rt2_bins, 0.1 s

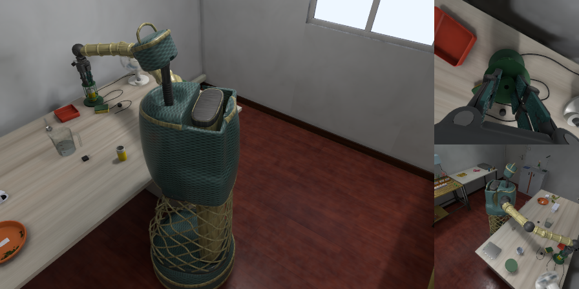R 903 -655 175, 1 0 -100, -29 -96 0, 29. Base. Camera -416 1166 1350, 16 -74 -65, -98 -21 0

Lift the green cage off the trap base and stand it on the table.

0 128 128 145 128 128 128 255 128 128 128
